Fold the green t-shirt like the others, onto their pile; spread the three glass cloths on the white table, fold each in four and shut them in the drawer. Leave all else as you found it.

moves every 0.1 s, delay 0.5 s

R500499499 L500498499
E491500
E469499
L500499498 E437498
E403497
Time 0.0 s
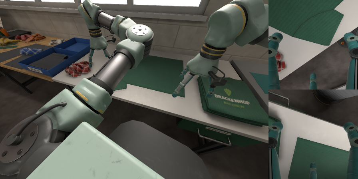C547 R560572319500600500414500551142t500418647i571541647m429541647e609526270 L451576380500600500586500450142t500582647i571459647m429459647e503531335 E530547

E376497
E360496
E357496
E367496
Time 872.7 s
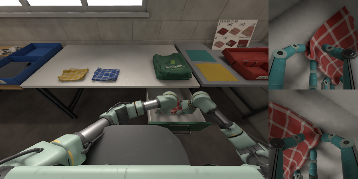C548 R591659335500597525500525403044t500469646i526515646m474515646e620610257 L552659335508596526499474597045t500531647i526485646m474485647e480606300 E500549

R499499495 L499498495
R499498495 L499498495
R499498495 L499499495
R499498495 L499498495
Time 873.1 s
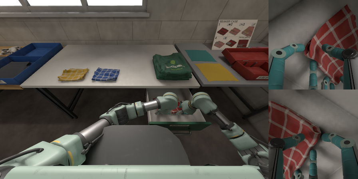C548 R591659334500597525500525403045t500469647i526515647m474515647e621610256 L552659334508596526499474597045t500531646i527485646m474484647e480607299 E500549

R499496493 L499497493
R499494491 L499494491
R499490489 L499490490
R499486489 L499486490
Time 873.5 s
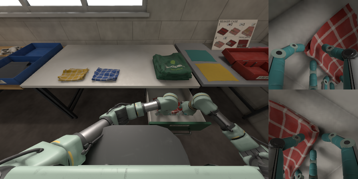C548 R591659332500597525500525403045t500469647i526515647m474515647e621610255 L552659332508596526499474597045t500531646i527485646m474484647e479607299 E500549

R500478491e508489499 L499478492
R499469496e510485505 L499469495
R499458502e511479514 L499458501
R499453506e512475520 L499452506
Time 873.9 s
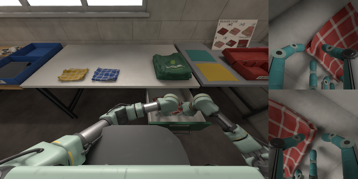C548 R591658330500597526500526403045t500469647i526516647m474515647e623608253 L552657330508596526499474597045t500531646i527485646m474484647e479608299 E500549

R500462506e509480517 L499462506
hold
hold
R499496499
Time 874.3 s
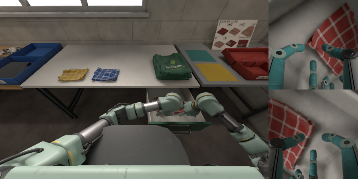C548 R591651328500597526500526403045t500469647i526516647m474515647e625606253 L552651328508596526499474597045t500531646i527484646m474484647e479607299 E500549

hold
L499498499
hold
hold
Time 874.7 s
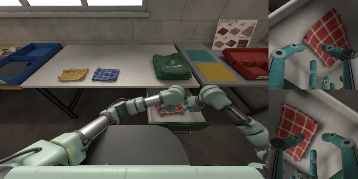C548 R591640330500597525500525403045t500469647i526516647m474515647e629599258 L552640330508596526499474597045t500531646i527484646m473484647e480602303 E500549

R499499500 L499498500
hold
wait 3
R498489500t500491500i508504500m493504500 L499490500t500509500i508496500m492496500
R498478501t500486500i513507500m487507500 L498479501t500514500i512493500m488493500e499484511
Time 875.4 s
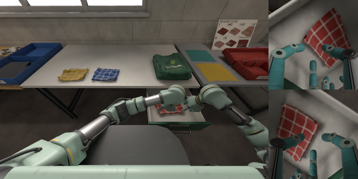C548 R591640330500597525500525403045t500469647i526516647m474515647e629598258 L552640330508596526499474597045t500531646i527484646m473484647e481602303 E500549

R496463504 L496464503m489494500e497471520
R494453507499500501500t500493500m493504500 L492453507499501500500t500507500e493457529
R490448511 L488448511e488449532
R486447515 L483447515e486451529
R479452519498500501500 L476452519498500500500
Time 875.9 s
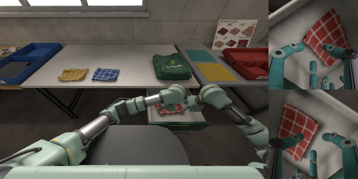C548 R591639330500597525500525403053t500465647i530517647m471517647e629598258 L552639331508596526499474597053t500535647i530483646m470483647e481601303 E500549

R473458523497500501500 L469458523497500501500
R464467525496500501500 L461467525496500501500
R457474526496500501500 L456474526496500501500
R453480526497499501500 L451480525496500501500
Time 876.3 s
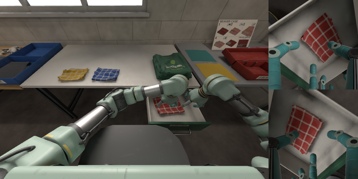C548 R588625333499597525499525403073t500455647i539522647m462522647e631590265 L550625333509596525500475597073t500545647i538478646m462478647e478590311 E500549

R450484525497499501500 L449484524496500501500e461492510
R449486524497500501500 L448487524496500501500e461494508
R448488523497500500500 L448489523496500501500e461498505
R448490523497500500500 L447491523497500502500
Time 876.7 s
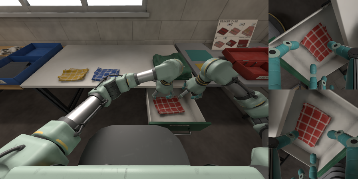C548 R580612340498598521499521402074t500455647i539522647m461522647e627582279 L540612341508597522500478597073t500545647i538478646m462478647e471577319 E500549

R448493523497500500500 L447492523497500502500
R448495523497500501500e452497535 L446495523497500502500
R447497522497500501500e449498533 L446496522496500501500
R447497521497500501500e447500530 L446498521496500501500
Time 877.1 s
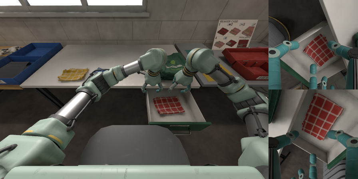C549 R564608349497598517499517402074t500455647i539522647m461522647e617577295 L524607349507598518500482598073t500545647i538478646m462478647e458573322 E500549

R447498521497500500500 L446498521496500501500
R447498520497500500500 L445499520497500501500
R448498519497500500500 L446498519497500501500
R455498515498500500500 L453499516497500501500e474497496
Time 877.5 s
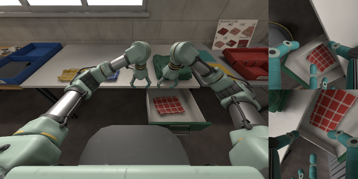C549 R548606356497599513499513401074t500455647i539522647m461522647e604574308 L508606356505599514500486599073t500545647i538478646m462478647e445572324 E500549

R464498511498500500500 L463498512e481494498
R478499506 L477498507e489496499
L489498502
hold
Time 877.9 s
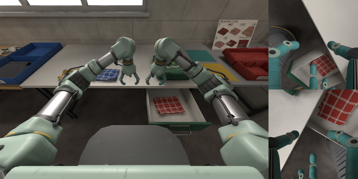C549 R531606363497600509499509400074t500455647i539522647m461522647e587573317 L490605363504599510500490599073t500545647i538478646m462478647e433572323 E500549

R500498499
hold
hold
hold
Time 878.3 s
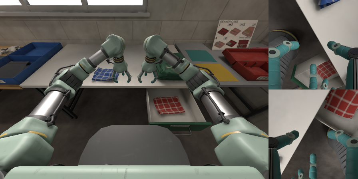C549 R520606367497600507499507400074t500455647i539522647m461522647e574571322 L479605367504600508501492600073t500545647i538478646m462478647e425570321 E500549

L500499499499500500500
R501499498 L501499498
hold
hold
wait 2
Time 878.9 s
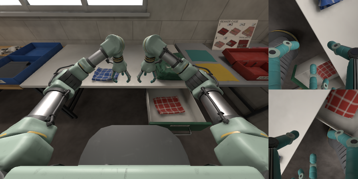C549 R520606367497600507499507400074t500455647i539522647m461522647e573571322 L479605367504600508501492600073t500545647i538478646m462478647e425570321 E500549

B500503500
B500512500
B500524500
B500537500
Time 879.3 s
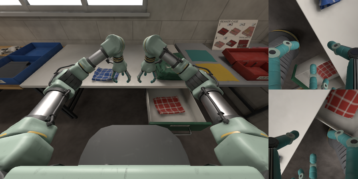C549 R520606367497600507499507400074t500455647i539522647m461522647e574571322 L479606367504600507501493600073t500545647i538478646m462478647e425570321 E500549

B500548500
B500556500
B500561501
B500563501
